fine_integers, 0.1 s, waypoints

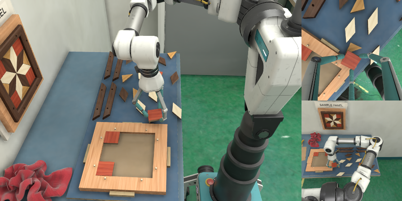R 360 -62 66, -9 -2 -100, -99 -13 9, 57, tips 0 -34 199, 31 17 199, -31 17 199. Base. Camera 336 621 799, 4 -72 -70, -100 -4 -2
35989,-6151,6636,23018,-20271,-816,5672,0,-3398,19864,3061,1685,19902,-3101,1700,19907,0,0,0

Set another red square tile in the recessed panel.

38769,2693,5424,21340,-21748,-1391,4214,0,-2916,19784,1961,1284,19702,-2042,1219,19706,4,2,3
